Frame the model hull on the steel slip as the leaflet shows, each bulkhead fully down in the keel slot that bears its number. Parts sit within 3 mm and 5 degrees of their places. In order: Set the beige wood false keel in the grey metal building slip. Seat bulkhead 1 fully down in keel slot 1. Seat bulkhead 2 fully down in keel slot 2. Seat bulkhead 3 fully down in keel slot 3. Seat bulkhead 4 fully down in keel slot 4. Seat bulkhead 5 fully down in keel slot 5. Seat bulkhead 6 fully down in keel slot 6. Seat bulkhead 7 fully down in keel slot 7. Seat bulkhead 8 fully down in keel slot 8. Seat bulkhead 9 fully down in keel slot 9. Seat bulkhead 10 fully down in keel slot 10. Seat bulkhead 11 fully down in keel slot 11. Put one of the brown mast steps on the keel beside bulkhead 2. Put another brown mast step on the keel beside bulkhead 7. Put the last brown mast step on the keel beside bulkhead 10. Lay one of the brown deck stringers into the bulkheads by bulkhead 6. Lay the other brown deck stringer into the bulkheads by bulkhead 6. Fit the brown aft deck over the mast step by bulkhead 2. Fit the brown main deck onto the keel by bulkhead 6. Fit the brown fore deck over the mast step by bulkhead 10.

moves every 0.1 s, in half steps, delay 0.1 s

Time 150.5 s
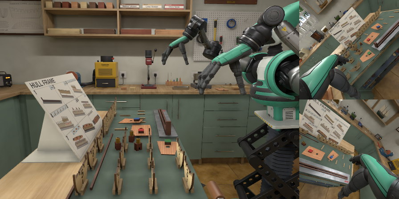C512 R533508517501600500402501518096t515488623i521606624m504606625r487607622l472604602e598489582 L554526401501600500598499482096t515512623i521394624m504394625r487393622l472396602e637534379

hold
B502502501
B509506504
R499500498 B518513509
B526519513
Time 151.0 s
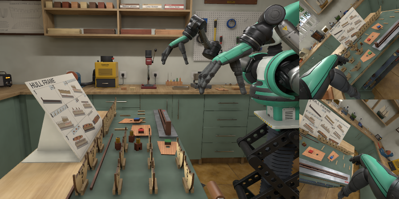C512 R530507514500600499401500517096t515488623i521606624m504606625r487607622l472604602e593489579 L553525399500600500599500483096t515512623i521394624m504394625r487393622l472396602e634534377

L489506495 B532524517
B537527519
B539528520
B539528519
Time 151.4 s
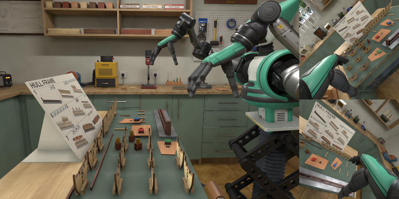C512 R513508499501600500401501512096t515488623i521606624m504606625r487607622l472604602e574489568 L541526385501600500599499488096t515512623i521394624m504394625r487393622l472396602e625534368

B536526518
B531523516
B523517512
B515511508
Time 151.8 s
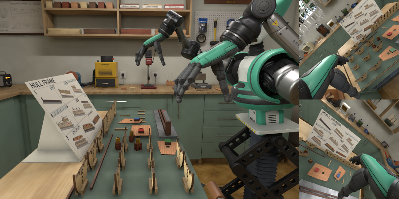C512 R499508486501600500400501508096t515488623i521606624m504606625r487607622l472604602e560489559 L533527374501600500600499492096t515512623i521394624m504394625r487393622l472396602e618534361

hold
hold
hold
hold
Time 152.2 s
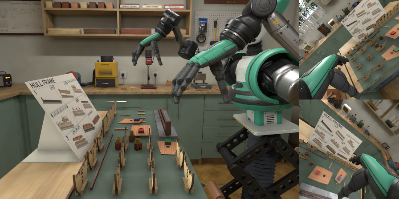C512 R498508484501600500400501507096t515488623i521606624m504606625r487607622l472604602e555489556 L532526371501600500600499493096t515512623i521394624m504394625r487393622l472396602e616534358

hold
hold
hold
hold
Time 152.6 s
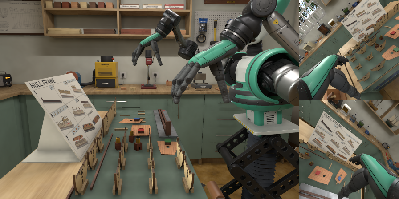C512 R497508484501600500400501507096t515488623i521606624m504606625r487607622l472604602e555489556 L532526371501600500600499493096t515512623i521394624m504394625r487393622l472396602e616534358

hold
R502500499
R500504493494500499500
R501510487487500495500e498506504
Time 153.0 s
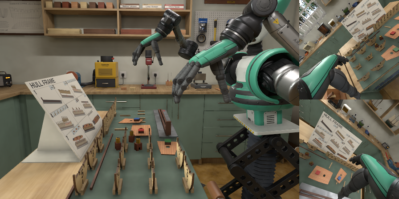C512 R498508483501600499400501507096t515488623i521606624m504606625r487607622l472604602e555490556 L532526371501600500600499493096t515512623i521394624m504394625r487393622l472396602e616534358

R502516479477502492500e500502507
R505520472469504487500e501504512
R507522461461506483500e501510516
R511520453452508480500e500512517
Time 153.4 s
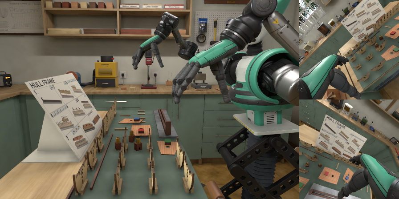C512 R499511478507598483401509508096t515488623i521606624m504606625r487607622l472604602e555490557 L532526371501600500600499493096t515512623i521394624m504394625r487393622l472396602e616534358

R516518445442512472500e499516520
R519510440434518465500e500516522
R523496435429522457500e504512524
R528482435423526449500e503512522
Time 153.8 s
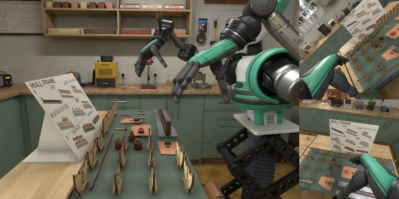C512 R503513466522581445406533510096t515488623i521606624m504606625r487607622l472604602e555493561 L532526371501600500600499493096t515512623i521394624m504394625r487393622l472396602e616534358

R524460437420530441500e503512522 Le500502500
R519438443419534432500e504508517
R510422452418538423500e504506517
R499408464417540416500e505504518 Le504496499
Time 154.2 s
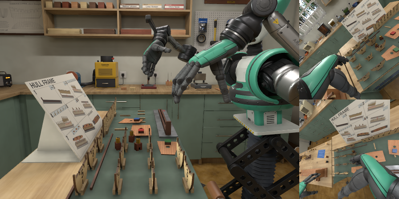C512 R507503452530528409430571499096t515488623i521606624m504606625r487607622l472604602e556495565 L532526371501600500600499493096t515512623i521394624m504394625r487393622l472396602e616534358

R485398479416540407500e507500517 Le504498499
R466402497416540400500e507504517 Le502504499
R445402516416542393500e506504515
R426416537417542387500e507504517 Le500498500
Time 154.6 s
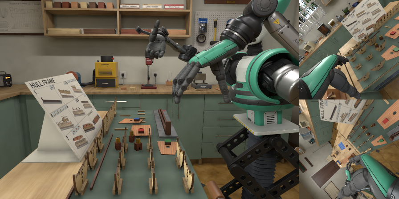C512 R502481448498463407481592464096t515488623i521606624m504606625r487607622l472604602e557495568 L532526371501600500600499493096t515512623i521394624m504394625r487393622l472396602e617534358

R411434554413542382500e508502519 Le500498500
R401460568414544380500
R395490577416544378500
R396516585416544378500
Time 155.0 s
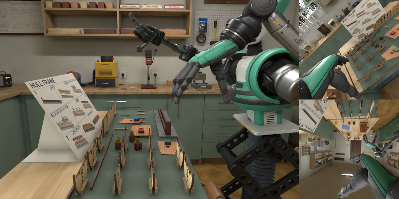C512 R481469460434448446526551418096t515488623i521606624m504606625r487607622l472604602e558495571 L532526371501600500600499493096t515512623i521394624m504394625r487393622l472396602e617533358

R401546586415544381500
R415568588417546384500
R431590587421548389500
R452600585424552394500
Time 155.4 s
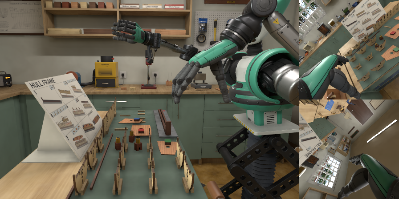C512 R461481479401502489510480403096t515488623i521606624m504606625r487607622l472604602e559494572 L532526371501600500600499493096t515512623i521394624m504394625r487393622l472396602e617533358

R470610577428554399500e502500503
R492612569435554406500e501498502
R506612561440554413500e501498502
R520608554449556419500e504496502
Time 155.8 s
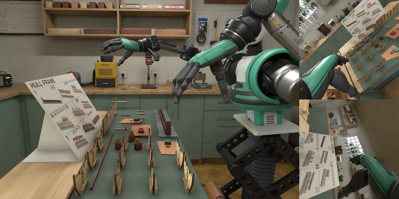C512 R457506494424565506452450428096t515488623i521606624m504606625r487607622l472604602e560494573 L532526371501600500600499493096t515512623i521394624m504394625r487393622l472396602e617534358

R530606550456556426500e501494497
R536600545465556432500e499496496
R540588540473552441500e499496496
R541576535482548449500e499492491
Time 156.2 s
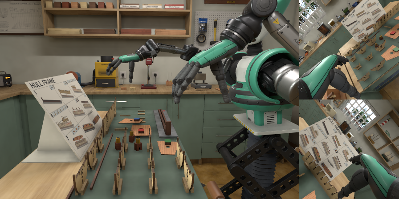C512 R464528504467594504410470469096t515488623i521606624m504606625r487607622l472604602e560494574 L532526371501600500600499493096t515512623i521394624m504394625r487393622l472396602e617533358

R538562530488540458500e496496491
R532548524493534466500e496498491
R525532519495526475500e498496494
R518522512499518484500
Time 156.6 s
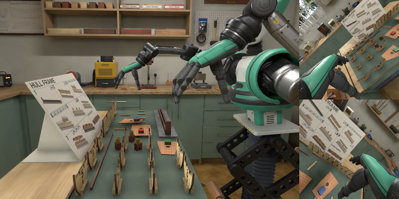C512 R473541510497600500400497498096t515488623i521606624m504606625r487607622l472604602e560493572 L532526371501600500600499493096t515512623i521394624m504394625r487393622l472396602e617533358

R510510508499510491500
hold
hold
hold
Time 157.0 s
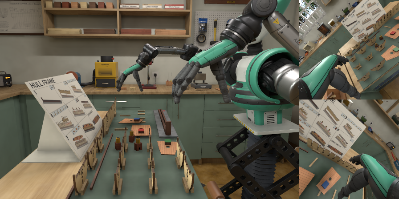C512 R475542511501600500400501503096t515488623i521606624m504606625r487607622l472604602e560493572 L532526371501600500600499493096t515512623i521394624m504394625r487393622l472396602e617533358

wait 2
Li499500500m500504500
Li498500500m500524497r500516501l500505502
Li496500500m501550480r500544493l502529507
Li495500500m502553457r502561465l506557491
Lm502532458r503545448l507557463
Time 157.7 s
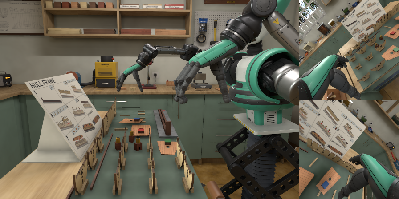C512 R475542511501600500400501502096t515488623i521606624m504606625r487607622l472604602e560493572 L532526371501600500600499493082t515512623i518395624m505436612r487428618l473417609e617533358

Lm501511476r502519459l504530455
Lm500502493l500506469
Lm500501495l500498489
Lr500499496l501499496
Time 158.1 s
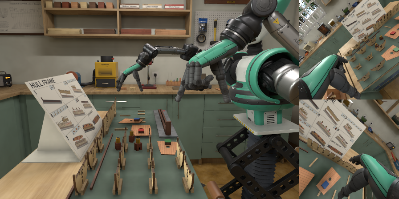C512 R475542511501600500400501502096t515488623i521606624m504606625r487607622l472604602e560493572 L532526371501600500600499493071t515512623i515396624m506456579r490461570l478462564e617533358

Ri499500500m500496500
Ri498500500m500476497r500484501l500495503 Lr500500498
Ri496500500m501450480r500456492l502471507 Lr500500499
Ri495500500m502447457r502439465l507442491
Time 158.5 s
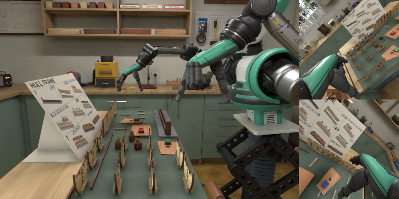C512 R475542511501600500400501502094t515488623i520606624m504588624r487595623l472600605e560493572 L532526371501600500600499493071t515512623i515396624m506457575r490460566l479461560e617533358

Rm502468458r503455448l507443462
Rm501489476r502481461l503470453
Rl501495470
Rm500499495l500501492
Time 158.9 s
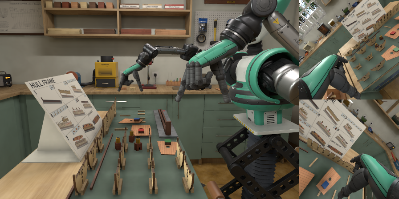C512 R475542511501600500400501502071t515488623i515604624m506544579r490539572l478538566e560493572 L532526371501600500600499493071t515512623i515396624m506457575r490460566l479461560e617533358

Rr500501495l500501497 Le496506501
Le485516503
Rl501500498 Le481520504
Le477522506
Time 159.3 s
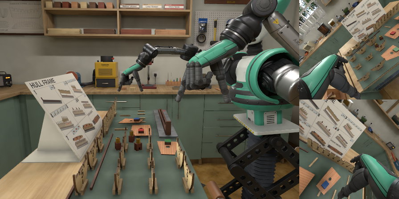C512 R475542511501600500400501502071t515488623i515604624m506543575r490540567l478539560e560493572 L532526371501600500600499493071t515512623i515396624m506457575r490460566l479461560e615536359

Le476524507
Le474526508
Le470526509
L500500500e466526511
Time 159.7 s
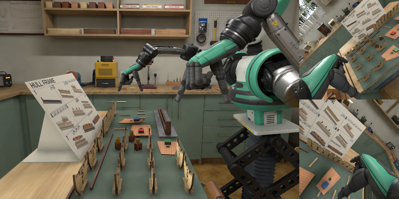C512 R475542511501600500400501502071t515488623i515604624m506543575r490540566l479539560e560493572 L532526371501600500600499493071t515512623i515396624m506457575r490460566l479461560e611539360

Le466528514
Le464526515
Rt500501500i500499500 Lt500499500i500501500e463526516
R499502503t500506501i500493501 L496502508t500494501i500507501e469518512
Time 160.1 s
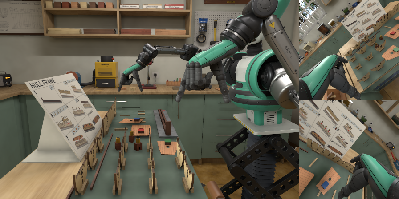C512 R475542511501600500400501502071t515488623i515604624m506543575r490540566l479539560e560493572 L532526371500600500600500493071t515512623i515396624m506457575r490460566l479461560e604545362

R496502505t500511501i500489500 L487504516t500489501i500511500e482506505
R489504512500498500500t500515501i500492499 L469512536499498498500t500485501i500508499
R485506520t500513500i500495498 L453516555t500487500i500505498
R479510526t500512500i500493500 L438522572500498500500t500488500i500507500
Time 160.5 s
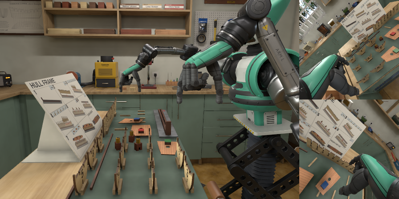C512 R474543512501600500400501502053t515499624i515591626m506543575r490540566l479539560e559493572 L529527375501600500600499493053t515501624i515409626m506457575r490460566l479461560e600546364

R476512532500498500500t500513500i500488500 L428524582501496502500t500487500i500512500
R474514530t500512500i500487500 L428524582t500488500i500513500
R478512528t500510500i500489500 L434522577499496503500t500490500i500511500
R482510523t500509500i500488500 L441520570t500491500i500512500e491414484
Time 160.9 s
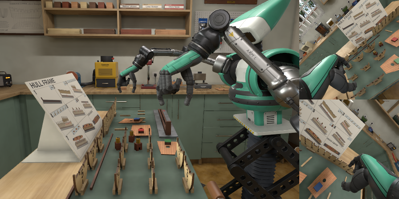C512 R469545518501600500400501501031t515515624i515579625m506543575r490540566l479539560e559496573 L516532390502600499600498495031t515485624i515421625m506457575r490460566l479461560e597537361

R485506520t500508500i500488500 L451518556502496503500t500492500i500512500e484440494
R487506516500498500500t500509500i500492500 L458514544t500491500i500508500
R487506514t500508500i500495500 L459512543504498502500t500492500i500505500
R486510515t500504500i500497500 L455516551t500496500i500503500
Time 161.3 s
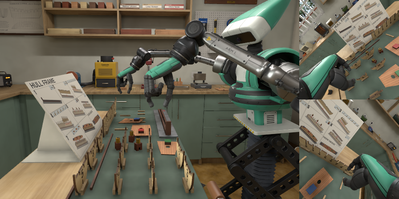C512 R465547522501600500400501500011t515527625i515565626m506543575r490540566l479539560e558498573 L505536403501600500600499497011t515473625i515435626m506457575r490460566l479461560e590528361

R482510523t500500499 L442522564500498500500t500500499
R476510529501498502500t500507498i501491498m500500498r500500498l500501499 L432526581t500493498i501509498m500500498r500500499l500500499
R474510533t499500500i500499500m500501500r500500499 L426526590498496501500t499500500i500501500m500499500r500499500l500501500
R476512532t500504499i500495498m500500499l500500499 L425526589t500496499i500505498m500500499r500500499l500500499
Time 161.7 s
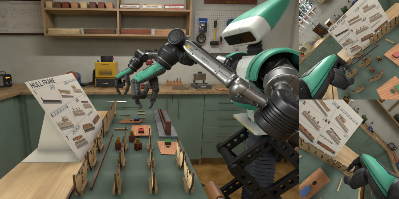C512 R462549526501600500400501499005t515531624i516560625m506543574r490540566l479539560e558499573 L495540414501600500600499498005t515469624i516440625m506457574r490460566l479461559e576536369

R476512532500498500500t500499501i499504501m500500501r500500501l500500501 L424528587499496503500t500501501i499496501m500500501r500500501l500500501
R476512532t500499501 L426528586501496502500t500501501
R476514532 L426528586501496502500
R474512530 L424528587499496503500
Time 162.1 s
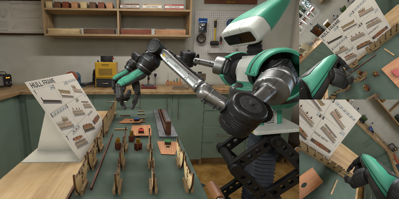C512 R457551532501600500400501498005t515532624i515561625m506544574r490540566l479539560e557502572 L480545431501600500600499500005t515468624i515439625m506457574r490460566l479461560e560540384

R474512530500498500500 L424528587499496503500
R476512529 L426528586
R476512532501498502500 L426530583501496502500l500500499
R477512530501498502500 L430530578
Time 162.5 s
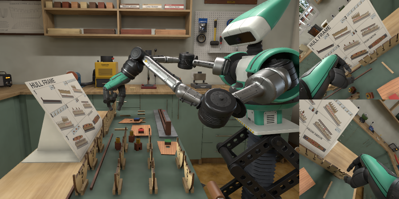C512 R452554538502600500400502497006t515532625i515561626m506544574r490540566l479539560e555506570 L465551449501600500600499502006t515468625i515439626m506456574r490460567l478461560e549539401

R479512526 L439530567499496503500
R484516519 L455530548
R491516511 L473526528
R496514505 L488518511
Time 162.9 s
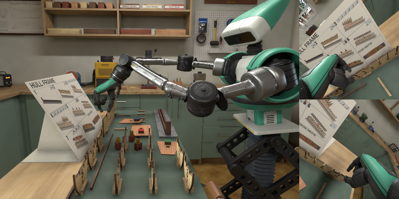C512 R447557544501600500400501496006t515532625i515561626m506544574r490540566l479539560e553509566 L452557464501600499600499504006t515468625i515439626m506456574r490460567l478461559e543535419

R499510503 L496508501
R500506500
hold
hold
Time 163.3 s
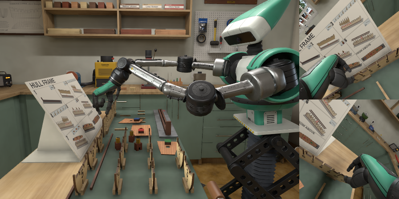C512 R447559544501600501400501496006t515532625i515561626m506544574r490540566l479539560e553510566 L451559464500600500600500505006t515468625i515439626m506456574r490460567l478461559e543535420

hold
hold
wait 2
R504502502 L504502502
R505506504e504494509 L505506504
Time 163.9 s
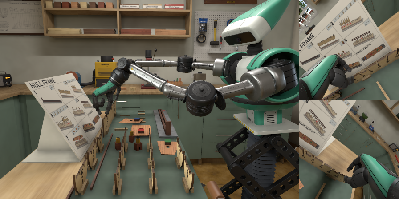C512 R447559544501600501400501496006t515532625i515561626m506544574r490540566l479539560e553510566 L451559464500600500600500505006t515468625i515439626m506456574r490460567l478461559e543536419

R506516505498500501500 L507514507502500499500
R506522501 L507522507
R504528502 L503526505
R503528501 L501528502
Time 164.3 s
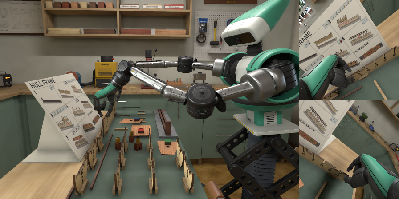C512 R448564545500600500400500496006t515532625i515561626m506544574r490540566l479539560e554511569 L452563466501600501600499505006t515468625i515439626m506456574r490460567l478461559e543538419

R501524502 L500524500
R500516500 L500516500
hold
R502502499 L502502499
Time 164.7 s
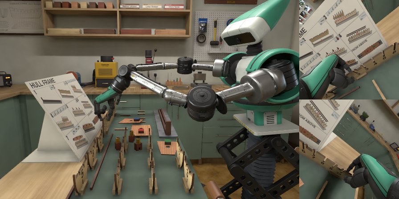C512 R448567545500600500400500496006t515532625i515561626m506544574r490540566l479539560e554513569 L452567466501600501600499505006t515468625i515439626m506456574r490460567l478461559e544540419

hold
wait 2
Rt500506500i501494500 Lt500494500i501506500
hold
Rt500506500i501493500 Lt500494500i501507500
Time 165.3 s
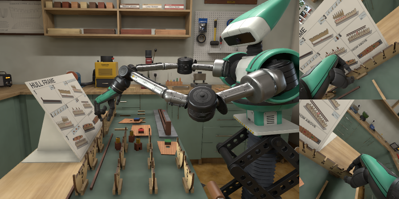C512 R448567545500600500400500496004t515533625i516560626m506544574r490540566l479539560e554513569 L452567465501600501600499505004t515467625i516440626m506456574r490460567l478461559e544540419

Rt500505500i501494500 Lt500495500i500506500
Rt500502500 Lt500495500i500504500
Rt501506497i501493497m500500499r500500499l500500499 Lt500496499i501506498r500500499
Rt501511495i501489495m500500497r500500497l500500497 Lt501491496i502510496m500500498r500500497l501500498
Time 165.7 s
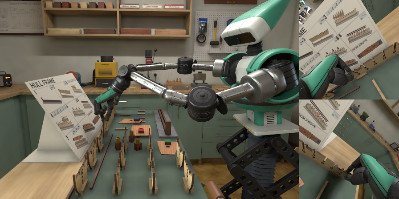C512 R448567545500600500400500496000t515537625i517554626m506544574r490540566l479539560e554512569 L452567465501600501600499505000t515462625i516445626m506456574r490460566l478461559e544540419

Rt501515494i502486494l501500497 Lt502486494i503515494m500500497
R500496500m500500497r500500497 L500496500t502485494i503515494m500500497r500500497l501499497
R502492499t502514495m500500497r500500497l501501498 L501490502i502515494m500500497r500500497
R504480499m500500497r500500497l501500498 L504480502t501486495m500500497r500500497l501500498
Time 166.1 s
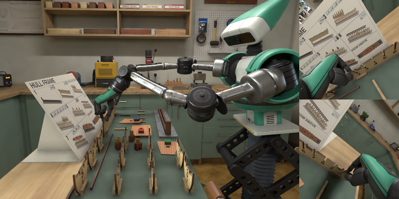C512 R448568545501600500400501496000t515538624i516553625m506544571r490540563l479540557e554513569 L452567465501600501600499505000t516461624i518446626m506456572r490460563l479460557e544540419

R507468500m500500497r500500497l500500498 L508468502m500500497r500500497l500500498
R523458501 L524458503m500500497r500500497l500500498
R547454504m500500497r500501497l500500498 L548456506
R575458506498500501500e555460579 L576460508499500503500m500500497r500499497l500499498
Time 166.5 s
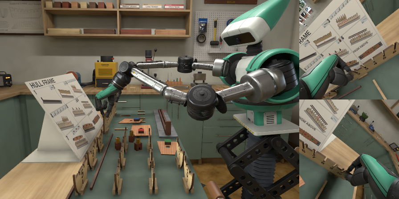C512 R449562545500600500400500496000t515539624i516553625m506544568r490540560l479540554e555510571 L454562466501600501600499505000t515461624i516446626m506456568r490460560l479460554e544539418

R599466509m500500497r500501498l500501498e570462590 L598466512
R614472511498500501500e581472592 L613472512499500503500m500500497l500499498
R619476510e584484586 L618478513
R618476508499498503500m500501498r499501499l500501499e587490573 L618476513m500499498r500499499l500499499
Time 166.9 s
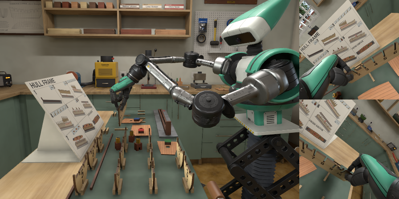C512 R467556547499600500400499496000t515539624i516553625m506544564r490541557l478541552e568503588 L471555467498600500600502505000t515461624i516446626m506456565r490459557l478459552e547544410

R619478510 L618478513500500500500
R619476510 L618478513e513506476
R619476510500500500500r500502499 L618478513500502500500r499498499e506486469
R615480508 L614478513498502501500e499462464
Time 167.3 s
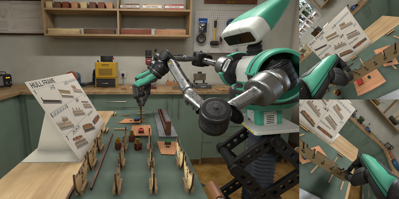C512 R490551549496600500400496496000t515539624i516553625m506545563r490542556l478542551e585503602 L494550469496600501600504505000t515461624i516446626m506455563r490458556l478458551e551547404

R608486508498500501500 L608482512e495450465
R589494506 L590494511500500500500e495452472
R564510504 L565510506e500466476
R536522502 L537522504e504476481
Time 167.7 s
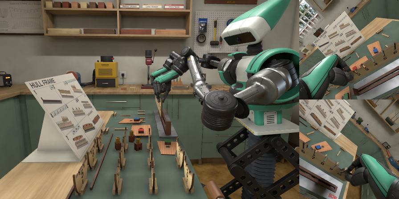C512 R511548552494600499400494496000t515539624i516553626m506545563r490543556l478542551e602507610 L515547471494600500600506504000t514461624i516446626m506455563r490457556l478458551e551539397

R514532500 L514532503501500497500e506480481
R502538499 L504536502e506482481
R499536498 L501534502e506488484
R500528500 L501528502e505496489
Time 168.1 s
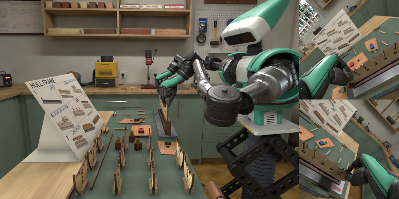C512 R516554552495600499400495496000t515539624i516553626m506545563r490543556l478542551e606510611 L520554472495600500600505505000t514461624i516446626m506455563r490457556l478458551e552534392

R502520499 L500520500
L498510501
R499506498 L500504500
hold
